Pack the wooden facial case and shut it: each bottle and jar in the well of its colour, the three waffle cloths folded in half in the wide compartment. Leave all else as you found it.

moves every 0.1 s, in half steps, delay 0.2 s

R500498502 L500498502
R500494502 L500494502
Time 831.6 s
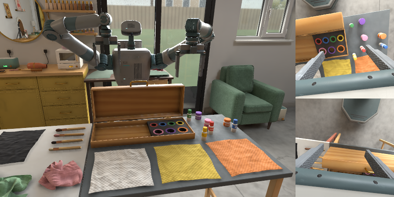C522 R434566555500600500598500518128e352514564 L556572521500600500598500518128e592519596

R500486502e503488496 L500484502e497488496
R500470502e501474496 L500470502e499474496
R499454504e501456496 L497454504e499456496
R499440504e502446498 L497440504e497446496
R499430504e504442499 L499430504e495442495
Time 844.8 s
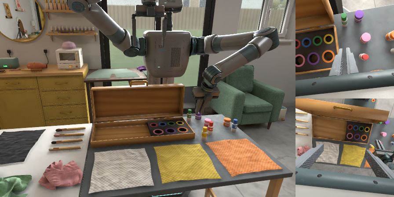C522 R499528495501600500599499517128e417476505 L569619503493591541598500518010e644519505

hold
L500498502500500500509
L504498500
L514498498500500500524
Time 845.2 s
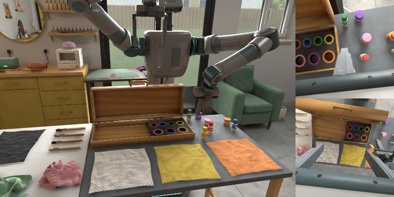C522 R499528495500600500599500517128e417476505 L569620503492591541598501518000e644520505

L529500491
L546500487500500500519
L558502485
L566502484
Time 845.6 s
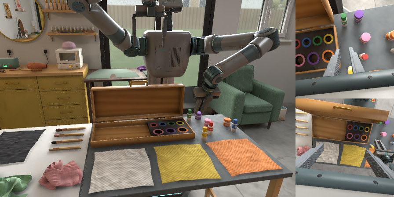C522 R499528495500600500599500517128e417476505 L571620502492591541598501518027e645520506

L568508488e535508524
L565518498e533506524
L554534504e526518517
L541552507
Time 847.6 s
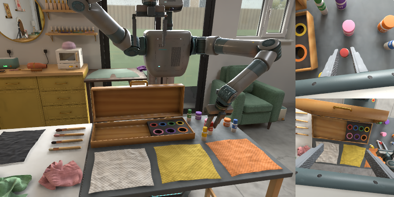C522 R499528495500600500599500517128e417476505 L589642500493591542598500518036e653533510

L502498502500500500495
hold
L500498502500500500495
hold
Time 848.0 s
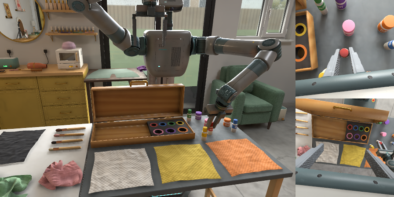C522 R499528495500600500599500517128e417476505 L589642500493591541598500518027e654533510

L500498502500500500495
hold
hold
hold
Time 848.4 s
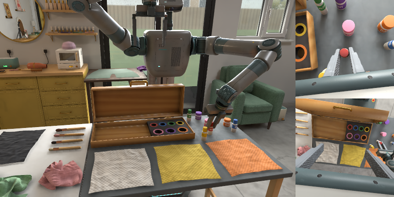C522 R499528495500600500599500517128e417476505 L589642500493591541598500518027e654533510

hold
L500496502
L500492502
L500484502
L500478502
L500472502
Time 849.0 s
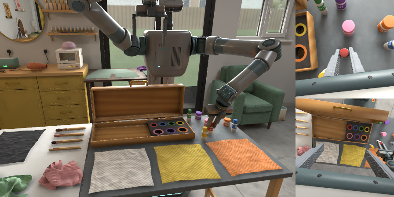C522 R499528495500600500599500517128e417476505 L589642500493591542598500518027e654533510

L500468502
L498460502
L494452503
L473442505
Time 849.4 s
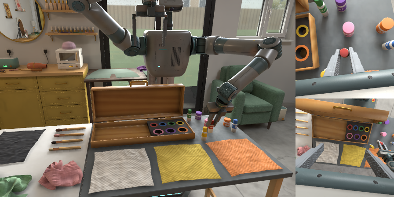C522 R499528495500600500599500517128e417476505 L589638500493591542598500518027e654531511

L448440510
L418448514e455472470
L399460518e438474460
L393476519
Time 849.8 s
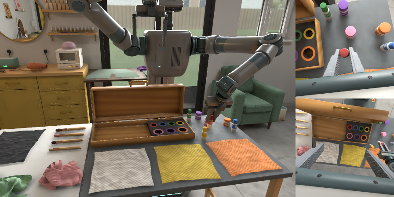C522 R499528495500600500599500517128e417476505 L586630500493591542598500518027e654527511

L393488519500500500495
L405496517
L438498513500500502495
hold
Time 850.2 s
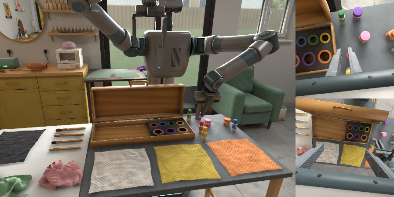C522 R499528495500600500599500517128e417477505 L569625503493591542598499518017e643523504

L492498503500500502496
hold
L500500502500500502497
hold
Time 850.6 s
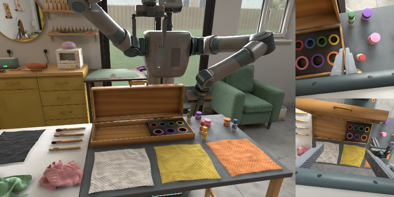C522 R499528495500600500599500517128e417476505 L562625504493591542598500517006e638524501

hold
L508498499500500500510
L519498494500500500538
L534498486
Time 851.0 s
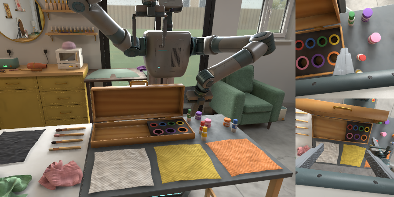C522 R499528495500600500599500517128e417477505 L561625504492591542598500517000e638524501

L549498482500500500518
L558498483
L560502489
L557518497
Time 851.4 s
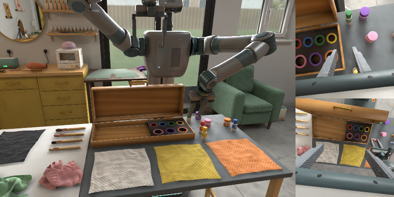C522 R499528495501600500599500517128e417477505 L565625502492591542598500517046e641525502

L550538504e528520516
L534558506e510530503
L518568504e500538496
L506566503
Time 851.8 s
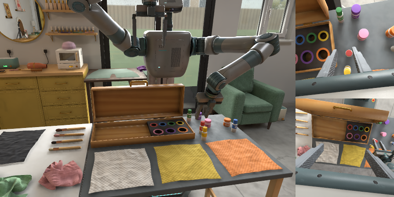C522 R499528495500600500599500517128e417477505 L575627501492591542598501517046e647526506

L502560502
L500548502
L500534502
L500518502
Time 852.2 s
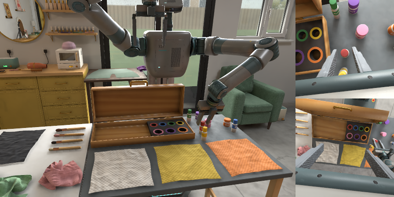C522 R499528495500600500599500517128e417476505 L577638501492590542598500517046e647532505

hold
hold
L500500502498500500475
hold
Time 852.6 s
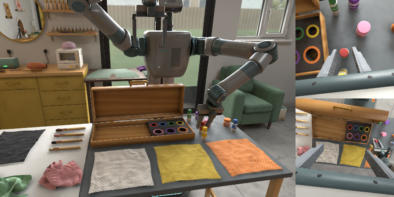C522 R499528495500600500599500517128e417476505 L577642501492590542598500517046e646536505

hold
hold
hold
L502498502500500500492
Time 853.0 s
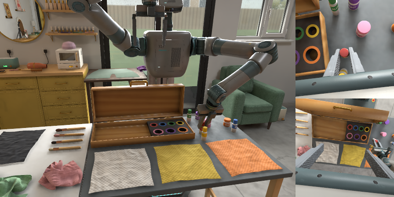C522 R499528495500600500599500517128e417476505 L577642501492591541598500517026e646535505

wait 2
L500494502
L500490502
L500486502
L500486502
L500486502
L500486500
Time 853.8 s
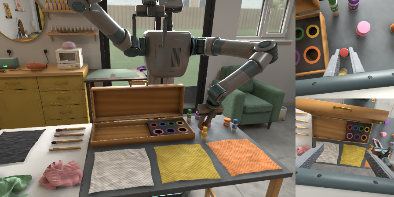C522 R499528495500600500599500517128e417476505 L577641501493591541598500517026e647535505

hold
hold
L500496502
hold
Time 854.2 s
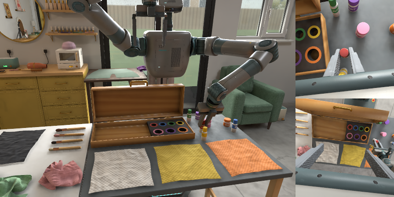C522 R499528495500600500599500517128e417476505 L577640501493591541598500517026e647534505

hold
L500492502
L500484502
L498470504500498500500
L496460503
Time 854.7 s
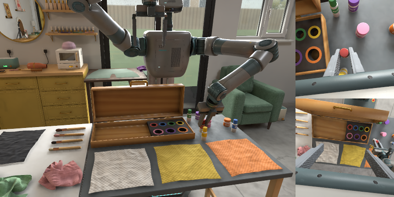C522 R499528495500600500599500517128e417476505 L577639501493591541598500517026e647534505

L496452503e498466502
L496450503e498468502
L498456504
L498466504
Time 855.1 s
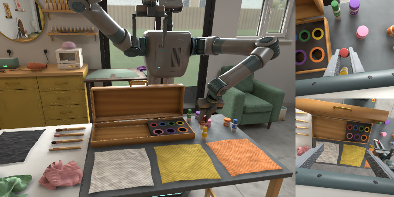C522 R499528495500600500599500517128e417477505 L576633501492591541598500518026e648530506

hold
hold
hold
hold
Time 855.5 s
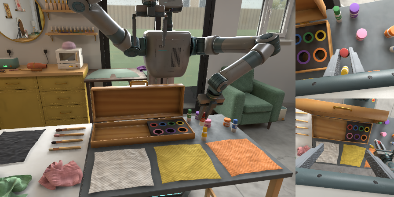C522 R499528495500600500599500517128e417476505 L576628501492591541598500518026e648526507

L494498503
L483496506
L469496508
L455494509
L438494511
L426494513e442500467
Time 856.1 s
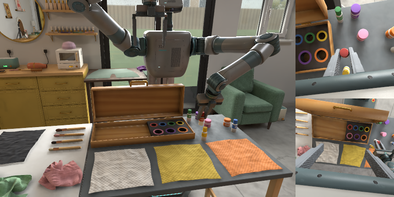C522 R499528495500600500599500517128e417476505 L574628502492591541598500518026e647526506

L416494514e434500464
L412494514e426498463
L412496514
L412498516
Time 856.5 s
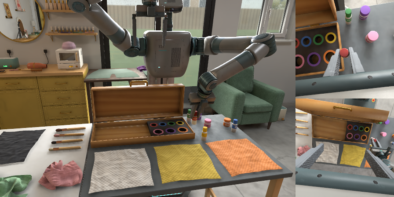C522 R499528495500600500599500517128e417477505 L563627503493591542598500518026e639526501

L411500517
L411500517
L412500516
L412500515e420508476
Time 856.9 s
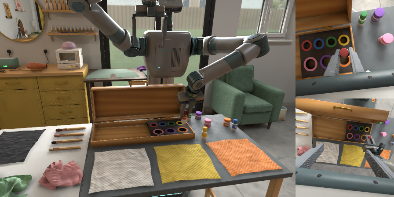C522 R499528495500600500599500517128e417477505 L549627505493591542598500518026e627526495

L411502517
L411504517
L412504516
L413506516
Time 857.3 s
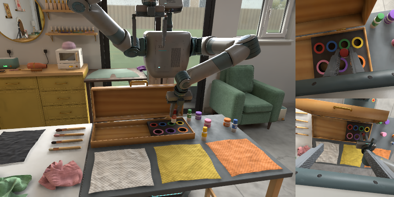C522 R499528495500600500599500517128e417477505 L534627507493591542598500518026e614528491

L415510516
L419514516e419518490
L428516513
L438518513500500500500
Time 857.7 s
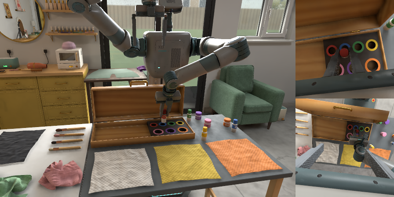C522 R499528495500600500599500517128e417477505 L520629510493591542598500518026e601530489

L455516509
L469512506
L485506504
hold
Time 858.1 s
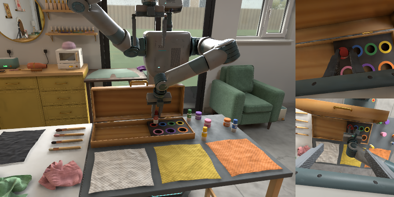C522 R499528495500600500599500517128e417477505 L509632511493591542598499518026e590533488

hold
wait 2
L500502502
L500506502
L500510502
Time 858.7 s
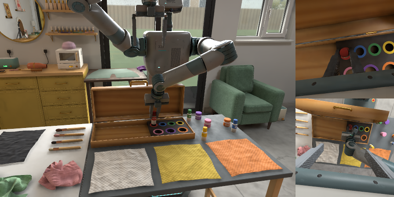C522 R499528495500600500599500517128e417477505 L507633512493591542598500518026e588534488

L502512502
L502512502
L502514502
L502514502
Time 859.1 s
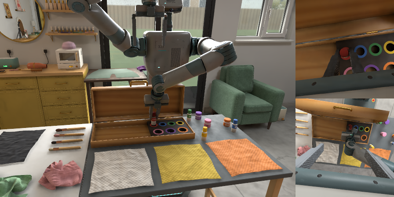C522 R499528495501600500599500517128e417477505 L507634512493591542598500518026e588535488

L502514502
L502512502
L502512504
L502514504
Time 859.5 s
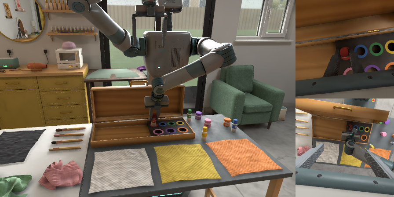C522 R499528495501600500599500517128e417477505 L507637512493591542598500518026e587537488

L502514502
L502514502
L502514500
L502514502
